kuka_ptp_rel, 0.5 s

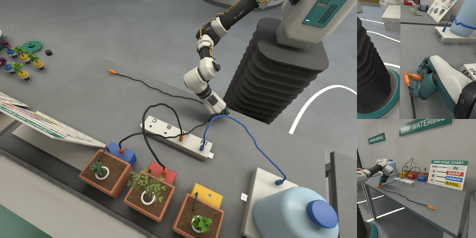R joints 0 39 107 84 -88 -29, 331 -249 30, -39 29 -88, 59 80 0, 16, tips 17 25 106, 17 69 108, 7 44 74, -10 40 66, -21 39 60. Torso joints 365. Base. Camera 878 -366 681, -55 -7 -83, -26 96 9

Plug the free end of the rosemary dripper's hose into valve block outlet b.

PTP_REL {A1 2.23, A2 -6.01, A3 -4.38, A4 -5.40, A5 -2.41, A6 -3.00}
GRIP(8.8)
SET_thumb({thumb_x -0.2, thumb_y 7.2, thumb_z -1.9})
SET_index({index_x 1.6, index_y -7.3, index_z -2.6})
SET_ring({ring_x 0.1, ring_y 0.1, ring_z -1.3})
SET_little({little_x -0.2, little_y 0.0, little_z -1.0})
